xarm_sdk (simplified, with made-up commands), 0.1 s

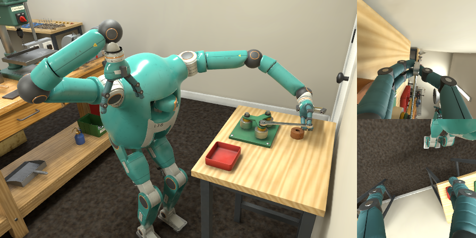R 281 -300 1161, 0 0 -100, 0 100 0, 126, tips 0 -75 146, 12 74 147, -12 74 147. L 691 313 943, 50 -86 -12, 7 -10 99, 0, tips 0 6 142, 12 -10 147, -12 -10 147. Base. Camera 1057 -770 1591, -63 59 -50, 70 71 -5
right.set_servo_cartesian([280.5, -299.6, 1161.0, 179.9, 0.1, 180.0])
right.set_gripper_position(850)
right.move_thumb(0.0, -74.9, 145.6)
right.move_index(11.5, 73.6, 146.7)
right.move_middle(-11.5, 73.6, 146.7)
left.set_servo_cartesian([690.5, 312.6, 943.1, 97.0, 0.6, 30.3])
left.set_gripper_position(0)
left.move_thumb(0.0, 6.2, 142.3)
left.move_index(11.5, -9.7, 146.7)
left.move_middle(-11.5, -10.5, 147.2)
base.move(0.0, 0.0, 0.0)

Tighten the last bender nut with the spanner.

right.set_servo_cartesian([280.4, -299.5, 1161.0, 179.9, 0.1, 180.0])
left.set_servo_cartesian([687.2, 318.2, 944.1, 97.0, 1.0, 32.1])
left.move_thumb(0.0, -20.0, 124.0)
left.move_index(11.5, 12.1, 135.7)
left.move_middle(-11.5, 15.9, 133.6)
